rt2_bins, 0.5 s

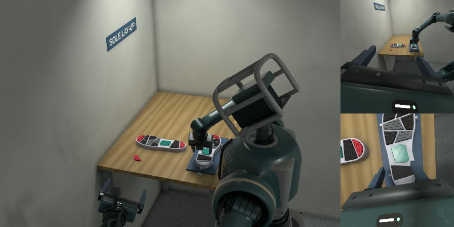R 333 -453 69, 3 -44 -90, -100 -8 0, 69. L 426 207 341, 18 -98 -7, -94 -15 -31, 110. Base. Camera -45 1131 1179, 28 -83 -49, -95 -30 -4

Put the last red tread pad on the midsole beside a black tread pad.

0 212 143 133 126 128 171 174 128 128 128 128 128 128 0 128 128 128
